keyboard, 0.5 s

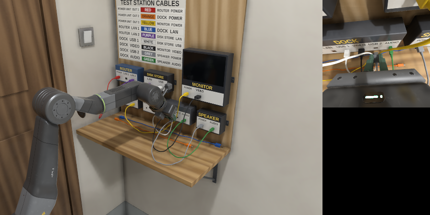R 51 516 1160, 43 71 56, 79 0 -61, 15. Base. Camera 1426, 0 37 93, 100 0 0

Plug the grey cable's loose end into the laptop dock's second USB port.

> d7 r3 w8 e1 x15
